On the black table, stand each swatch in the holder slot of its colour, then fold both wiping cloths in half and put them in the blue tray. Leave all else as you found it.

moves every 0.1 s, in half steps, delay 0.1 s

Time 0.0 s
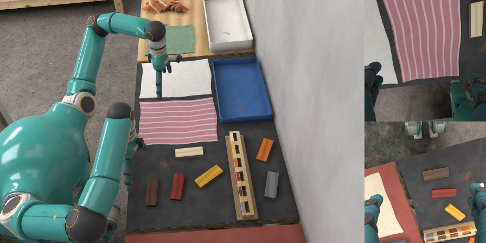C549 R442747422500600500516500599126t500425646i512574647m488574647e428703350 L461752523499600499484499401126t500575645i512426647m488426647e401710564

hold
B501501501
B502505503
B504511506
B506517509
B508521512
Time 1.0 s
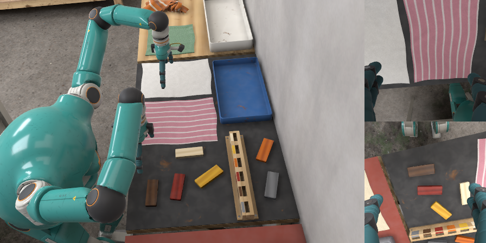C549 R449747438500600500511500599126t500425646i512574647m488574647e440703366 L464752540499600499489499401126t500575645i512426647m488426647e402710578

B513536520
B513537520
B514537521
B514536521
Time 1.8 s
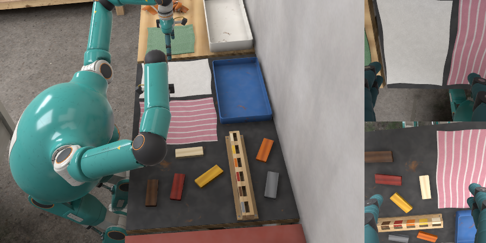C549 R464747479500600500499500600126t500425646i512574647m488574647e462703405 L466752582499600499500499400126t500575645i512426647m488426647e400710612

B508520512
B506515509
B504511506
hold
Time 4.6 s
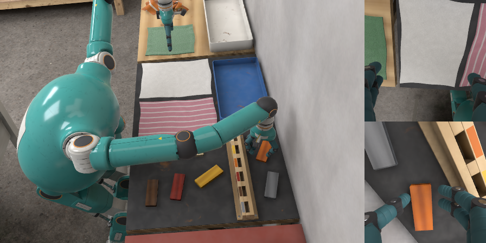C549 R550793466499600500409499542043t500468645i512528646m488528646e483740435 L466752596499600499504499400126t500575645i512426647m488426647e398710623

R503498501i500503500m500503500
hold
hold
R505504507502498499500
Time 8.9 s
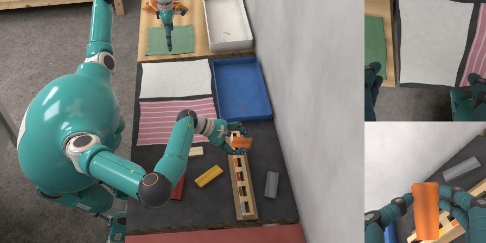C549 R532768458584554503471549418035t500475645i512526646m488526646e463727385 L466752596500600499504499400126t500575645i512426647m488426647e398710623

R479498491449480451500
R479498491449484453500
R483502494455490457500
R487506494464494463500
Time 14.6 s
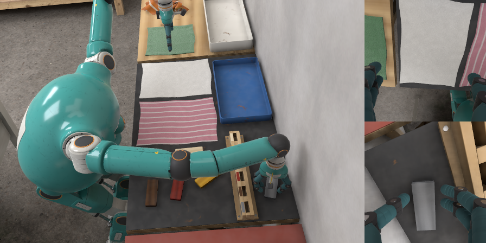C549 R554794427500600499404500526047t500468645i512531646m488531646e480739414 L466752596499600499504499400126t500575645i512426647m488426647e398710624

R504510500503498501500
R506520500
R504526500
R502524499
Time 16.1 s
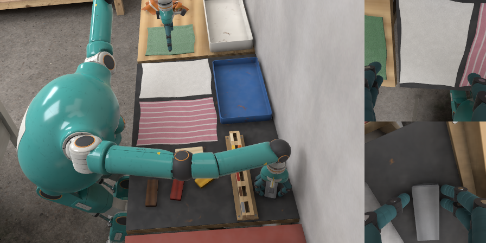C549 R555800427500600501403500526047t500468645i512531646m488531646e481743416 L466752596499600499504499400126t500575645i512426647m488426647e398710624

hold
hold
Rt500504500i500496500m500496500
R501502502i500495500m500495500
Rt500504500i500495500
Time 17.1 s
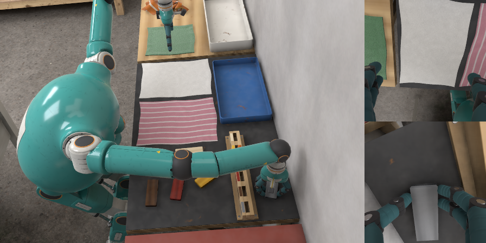C549 R555800428500600501403500526038t500471646i512526647m488526647e481742417 L466752596499600499504499400126t500575645i512426647m488426647e398710624

Rt500517494i500488496m500488496
R500494500t500516495
R497482499t500516495i500488497m500488497
R494466496499498498500
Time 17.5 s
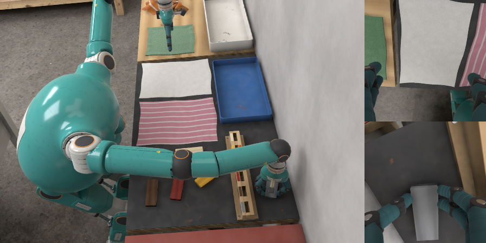C549 R555800428500600501403500526035t500473645i512525646m488525646e481741417 L466752596499600499504499400126t500575645i512426647m488426647e398710624

R486446491500488496500
R477432485500476489500
R474436482499464481500
R471448481496458474500
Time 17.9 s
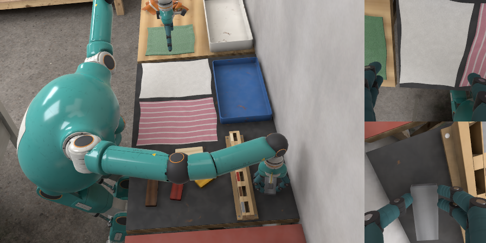C549 R552789426504600500402504517035t500473645i512525646m488525646e477735407 L466752596499600499504499400126t500575645i512426647m488426647e398710624

R469456482493452466500e431466400
R467458481490446459500e420470400
R465462482484442455500
R466468483479442452500
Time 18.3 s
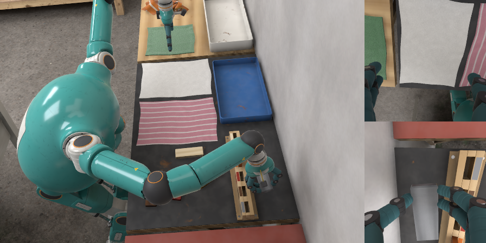C549 R546779421529596501406529482035t500473645i512525646m488525646e463728386 L466752596499600499504499400126t500575645i512426647m488426647e398710624

R467474483474446450500
R467478483470450450500
R470484484465452449500
R473486485461456449500
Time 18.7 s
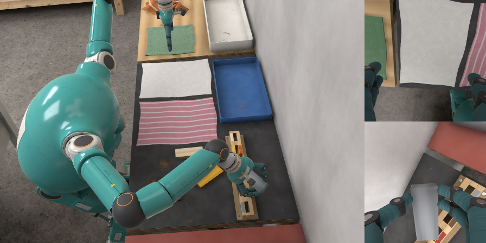C549 R540773417562579502437551441035t500473645i512525646m488525646e445727370 L466752596499600499504499400126t500575645i512426647m488426647e398710624

R473488487457462450500
R476492488455468451500
R478494487455472451500
R480496488456478453500
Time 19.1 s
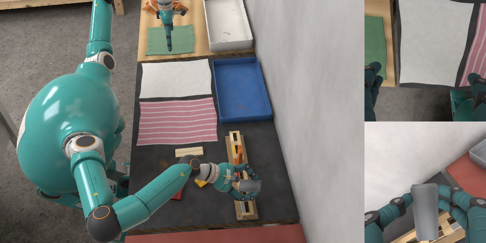C549 R535770414586551503477544413035t500473645i512525646m488525646e430728362 L466752596500600499504499400126t500575645i512426647m488426647e398710624

R483498489456482455500
R484500491456486455500
R484500491458490454500
R487508494468494463500
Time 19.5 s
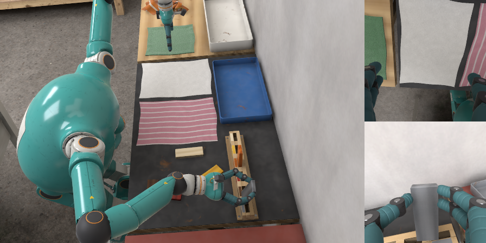C549 R531769411598520504501517402035t500473645i512525646m488525646e424729360 L466752596499600499504499400126t500575645i512426647m488426647e398710624

R490516495479498474500
R494514496490500485500
R497506499
hold
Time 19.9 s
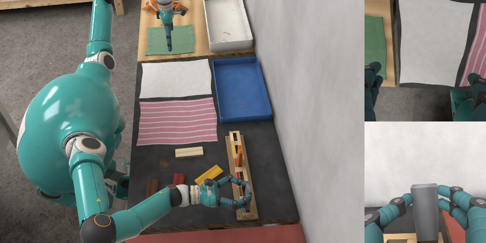C549 R529771410600501505505500400035t500473645i512525646m488525646e427733359 L466752596499600499504499400126t500575645i512426647m488426647e398710624

hold
R501506502500502500500
R501510502501504502500
R501514502
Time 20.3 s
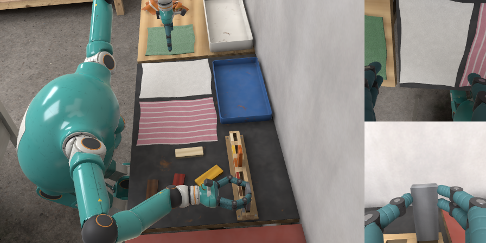C549 R529772410600500504504500400035t500473645i512525646m488525646e427733360 L466752596499600499504499400126t500575645i512426647m488426647e398710624

R501512502
R500514500
R499516498
R500520500
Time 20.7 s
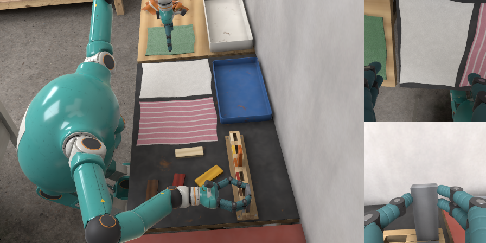C549 R529775410600501503503500400035t500473645i512525646m488525646e429735360 L466752596499600499504499400126t500575645i512426647m488426647e398710624

R500524500
R500522500
R500518500
R500512500
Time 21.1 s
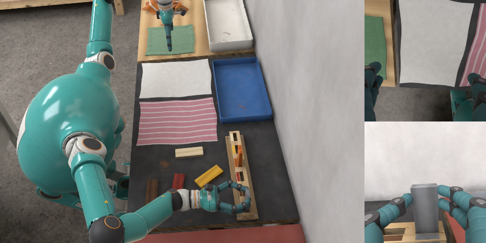C549 R529779410600501503503500400035t500473645i512525646m488525646e431737360 L466752596499600499504499400126t500575645i512426647m488426647e398710624

R500508500
hold
hold
R489500500t500508498i500494498m500494498
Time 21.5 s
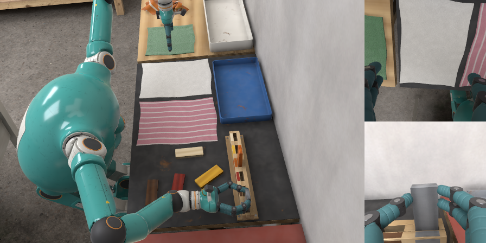C549 R529781410600501503503500400035t500473645i512525646m488525646e432738360 L466752596499600499504499400126t500575645i512426647m488426647e398710624

R479498502t500499500i500499500m500499500
R469492504507500506500t500499500i500501500m500501500
R466486507514500514500t500498500i500503500m500503500
R471484509526502522500t500496500i500506500m500506500
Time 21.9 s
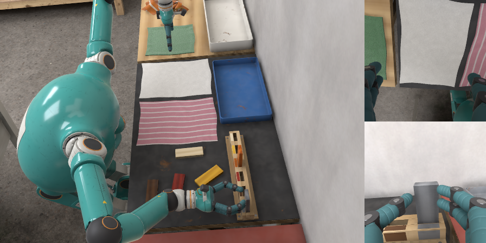C549 R524780411600504503503504400037t500472645i512526646m488526646e429736360 L466752596499600499504499400126t500575645i512426647m488426647e398710624

R480488510538506530500
R485490512549510537500t500497500
R484490515555514541500
R485490517557520542500
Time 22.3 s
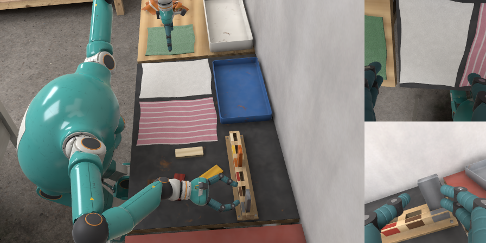C549 R519778413596527502493533406046t500468645i512531646m488531646e422730359 L466752596499600499504499400126t500575645i512426647m488426647e398710624

R486490518557524542500
R486492518555528543500
R486494518554532543500
R486494520552538544500
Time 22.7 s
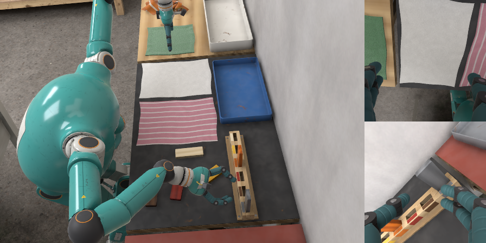C549 R516776417584555502462561430047t500468645i512531646m488531646e420727359 L466752596499600499504499400126t500575645i512426647m488426647e398710624

R486494518547542544500
R485496521545546543500
R484496524542548542500e546492519
R484496524538552541500
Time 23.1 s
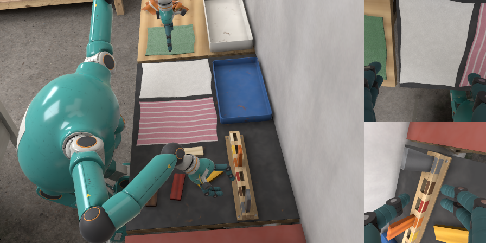C549 R512775421563578502426561470047t500468645i512531646m488531646e427727361 L466752596499600499504499400126t500575645i512426647m488426647e398710624

R484494524533554541500
R484498524529556540500
R484498524524558538500
R482498524519562538500
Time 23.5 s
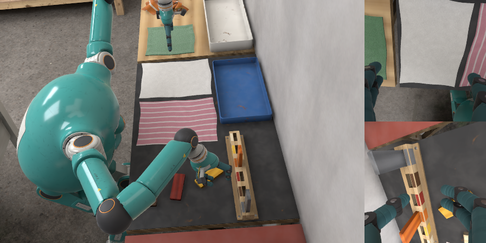C549 R508774426537593502408537517047t500468645i512531646m488531646e438725366 L466752596499600499504499400126t500575645i512426647m488426647e398710624

R479498528515564537500
R479500528511562534500e545494532
R479504528508558531500e538490530
R476510527505552524500
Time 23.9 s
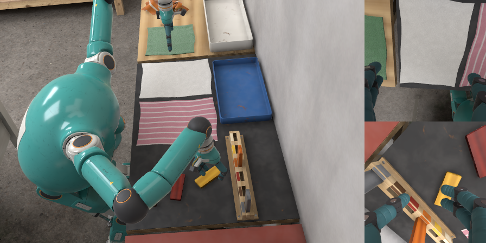C549 R503774432511599500420509560047t500468645i512531646m488531646e448724373 L466752596499600499504499400126t500575645i512426647m488426647e398710624

R476518527502544516500
R480528521500528511500
R485532512500512504500
R491524506
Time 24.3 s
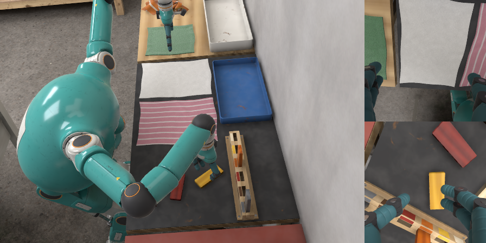C549 R498779437500600500439500579047t500468645i512531646m488531646e453724377 L466752596499600499504499400126t500575645i512426647m488426647e398710624

hold
hold
hold
B496501500
B484505500
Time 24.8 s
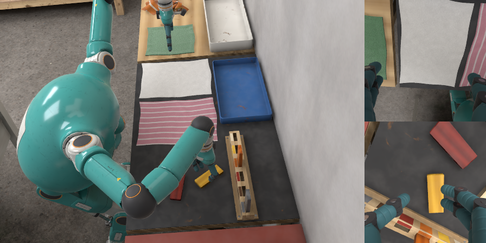C549 R497781437500600500439500579047t500468645i512531646m488531646e453725377 L466752596499600499504499400126t500575645i512426647m488426647e398710624

B469511499
B457516499
B452519499
B454518500
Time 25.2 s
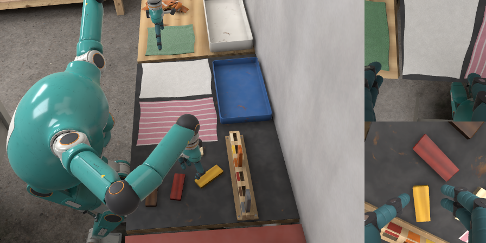C549 R483781441500600500439500579047t500468645i512531646m488531646e442725380 L452752600499600499504499400126t500575645i512426647m488426647e387710627

B464514500
B479508500
hold
hold
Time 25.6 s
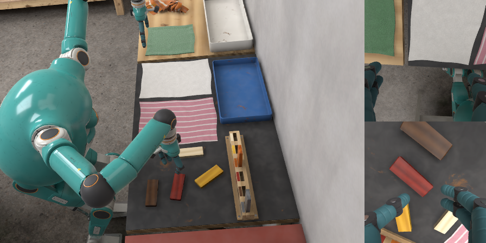C549 R468780446500600499439501579047t500468645i512531646m488531646e425725385 L437751605500600499504499400126t500575645i512426647m488426647e371710632

hold
hold
hold
hold
